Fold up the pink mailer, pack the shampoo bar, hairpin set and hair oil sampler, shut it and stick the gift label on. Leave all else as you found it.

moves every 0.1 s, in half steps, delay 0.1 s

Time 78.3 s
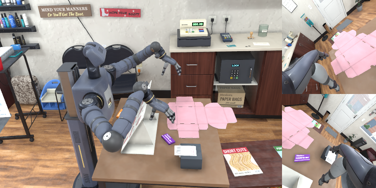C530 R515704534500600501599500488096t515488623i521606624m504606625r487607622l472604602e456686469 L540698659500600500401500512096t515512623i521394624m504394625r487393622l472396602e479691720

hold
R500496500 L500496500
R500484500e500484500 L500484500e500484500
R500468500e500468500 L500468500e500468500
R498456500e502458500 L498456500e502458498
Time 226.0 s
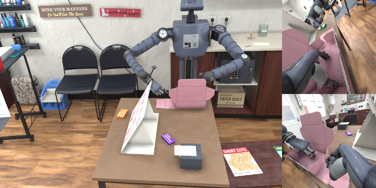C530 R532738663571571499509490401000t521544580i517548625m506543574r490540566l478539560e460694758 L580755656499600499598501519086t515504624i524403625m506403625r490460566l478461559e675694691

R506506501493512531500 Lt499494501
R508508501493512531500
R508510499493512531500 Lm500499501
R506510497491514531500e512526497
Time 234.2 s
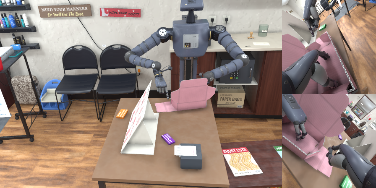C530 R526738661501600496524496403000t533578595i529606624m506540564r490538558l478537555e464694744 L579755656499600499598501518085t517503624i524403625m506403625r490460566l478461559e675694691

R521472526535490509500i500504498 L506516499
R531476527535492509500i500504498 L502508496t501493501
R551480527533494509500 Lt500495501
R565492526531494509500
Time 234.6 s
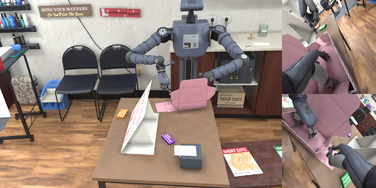C530 R533732668494598521530522407000t533578595i528606624m506540564r490538558l478537555e469693733 L579755655499600499598501518077t518498625i524403625m506410626r490460566l478461559e674694690

R553530527521496508500e534514458 L506508501t498500500m500502500
R531562529511498505500 Lt498501500m500501500
R509548531 Lt497503499m500499500
R499520530502500500500 Lt497504499m500498500
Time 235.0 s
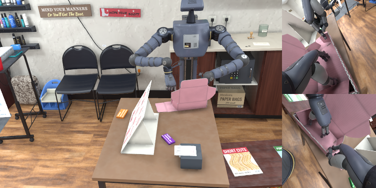C530 R541741675489594531531533411000t533578595i528606624m506540564r490538559l478537555e474697729 L579755655500600500598500519076t517498625i524403625m506410625r490460566l478461559e674694690

R502504524500502500500 L504508500t497505499m500496500
R510500521500506500500 Lt498505499m500495501
R514500521500508500500i501503498 Lt499505499m499493501
R514500521500508500500i501503497 Lt500505499m499493501
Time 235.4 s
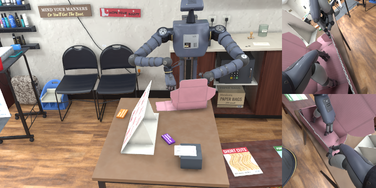C530 R542741680490594531527533409000t533578595i528607624m506540564r490538559l478537555e473697731 L579755655499600500598501518079t513500624i524403625m507409625r490460566l478461559e674694690

R516502523502508500500i501503497 Lt501505500m499492501
R516502523502506500500i501502497 Lt502505500m499492501
R514500517500506500500i501501497 Lt502505500m499492501
R511500511 Lt502504499
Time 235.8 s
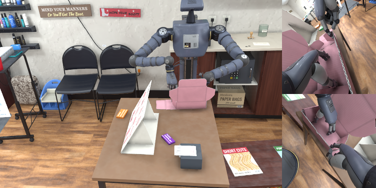C530 R546741685492594532522533408000t533578595i528612619m506540564r490538559l478537555e474699731 L579755655499600499598501518084t513503625i524403625m507404625r490460566l478461559e675694691

R507500505i501498500 Lt502504499m499494500
R502500502 Lt503504499
Ri501497502
Lm498497500
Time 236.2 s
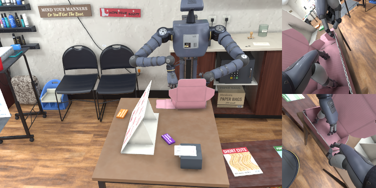C530 R547741686492594532521533408000t533578595i529611619m506540564r490538559l478537555e474699731 L579755655499600499598501518087t515504624i524403625m507400625r490460566l478461559e675694691

Lm498499500
Ri501498501
Ri501501500 Lm499501501
R500500500 Lm499502501
Ri500500501
Ri499498501 Lt500501499m500503501
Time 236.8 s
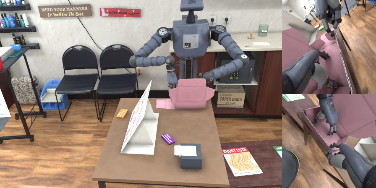C530 R546741686492594532521533408000t533578595i530612620m506540564r490538559l478537555e474699731 L579755655499600499598501518088t516505624i524403625m506400625r490460566l478461559e674694691

R500500500 Lt500501500m500503501
Ri499497502 Lm500503501
Ri499497502 Lm500503501
Lt499500500m500503501
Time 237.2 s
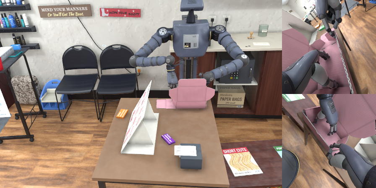C530 R547741686492594532522533408000t533578595i529611621m506540564r490538559l478537555e474699731 L579755655499600499598501519088t516505624i524403625m506402625r490460566l478461559e674694691

Lt499499499
Lt499499499m500503500
Lt499499500
hold
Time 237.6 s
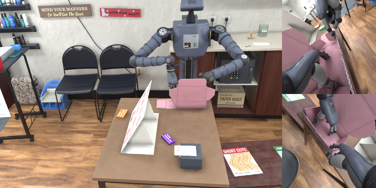C530 R547741686492594532522533408000t533578595i529610622m506540564r490538559l478537555e474699731 L579755655499600499598501519085t515503624i524403625m506403625r490460566l478461559e674694691

hold
R502486496500510500500 L502512500
R505464491500522500500 L500522498
R497452488500524500500i500501499 L500526498
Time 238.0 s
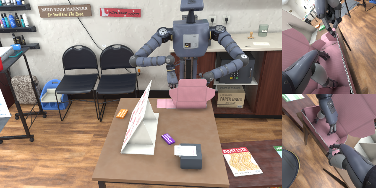C530 R547738686494594532516533407000t533578595i529608622m506540564r490538559l478537555e475699729 L579755655499600499598501519085t515504624i524403625m506405625r490460566l478461559e674695690

R481456486502524500500
R456476482502516500500 Lt500496501m499497502
R434500482500506500500 Lm499496502
R442532486 Lt500495501m499495502
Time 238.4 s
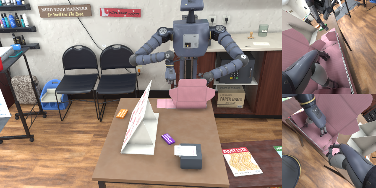C530 R541731683499594533503533406000t533578595i529609621m506540564r490538559l478537555e471695732 L578755655499600499598502519086t515506624i524403625m507407624r490460566l478461559e673695690

R471564493 Lt500494501m499494502
R509560487e510518501
R541530472e533518465 Lt500493501m499493502
R559506470 Lm499492502
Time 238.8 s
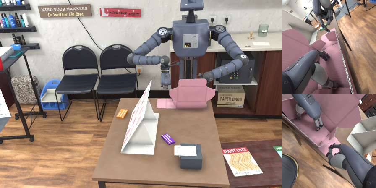C530 R537741681499594533503533406000t533578595i529610621m506540564r490538559l478537555e472698732 L578755655499600499598502519086t515506624i524403625m507407625r490460566l478461559e674695691

R559502484 Lt500493501m499492502
R550502501 Lt500493501m499491502
R541502512 Lt499493501
R534502519 Lt499493501m499491501
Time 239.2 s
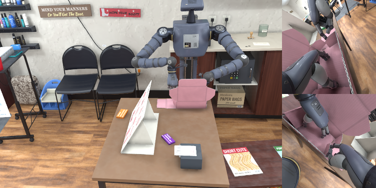C530 R550741679499594533503533406000t533578595i528610621m506540564r490538559l478537555e480702725 L578755655498600499598502519085t515505624i524403625m507406625r490460566l478461559e674695691

R526502522 Lt499492501m498490501
R518500520
R512502519i501500501 Lm498489501
R505502512
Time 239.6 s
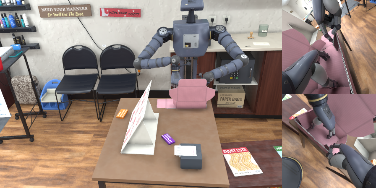C530 R555741685499595533503533405000t533578595i528611621m506540564r490538559l478537555e482704724 L579755655498600499598502519085t515504624i524403625m506405625r490460566l478461559e674695691

R500502502 Lm498488501
Ri501500500 Lt500492501
hold
Ri502499500 Lm499493500
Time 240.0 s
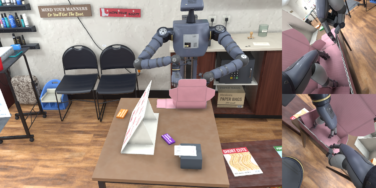C530 R556741686499595533503533405000t533578595i529613621m506540564r490538559l478537555e482704725 L578755655498600499598502519086t515503624i524403625m506401626r490460566l478461559e674695690

R488502481502502500500
R472504457 Lm499494500
R451504453500502500500i500497501 Lt500494501m500495500
R435502468500502500500i499497501 Lm500496500
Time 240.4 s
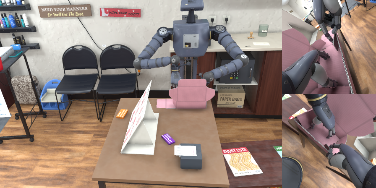C530 R552741681499594533502533406000t533578595i530612621m506540564r490538559l478537555e480702726 L578755655499600499598501519086t515502624i524403625m506400625r490460566l478461559e674695690

R427502473
R426500463i499500500 Lm500497500
R446502441 Lm500497501
R476506418 Lt500494501m500498501
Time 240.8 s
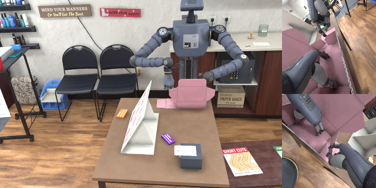C530 R537741674499594533501533406000t533578595i529609622m506540564r490538559l478537555e474698730 L578755655499600499598501519086t515503624i524403625m506400625r490460566l478461559e673695690

R512506435e530498459
R544504478 Lm500499501
R556502501
R554502497 L504526502
